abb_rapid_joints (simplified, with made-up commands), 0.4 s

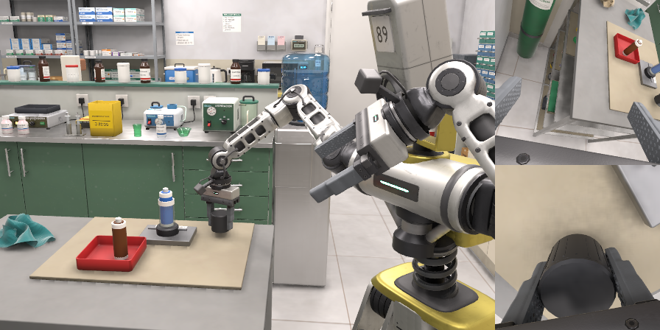R joints 31 116 -67 103 -72 55 -46, 226 -574 48, 0 0 -100, 54 -84 0, 56. L joints 90 49 -36 121 -81 87 44, 384 110 416, 49 -63 -60, -61 -74 28, 110. Torso joints 424. Base. Camera 796 627 603, -47 -84 -27, -88 48 0
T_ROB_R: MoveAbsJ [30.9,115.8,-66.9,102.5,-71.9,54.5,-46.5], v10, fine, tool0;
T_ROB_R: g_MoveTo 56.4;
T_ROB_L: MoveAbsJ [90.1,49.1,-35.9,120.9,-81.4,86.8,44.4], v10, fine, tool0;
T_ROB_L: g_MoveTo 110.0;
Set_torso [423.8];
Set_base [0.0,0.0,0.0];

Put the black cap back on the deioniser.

T_ROB_R: MoveAbsJ [35.3,118.5,-55.1,99.0,-68.7,71.6,-79.0], v300, fine, tool0;
T_ROB_R: g_MoveTo 46.3;
Set_base [-0.1,0.1,0.0];
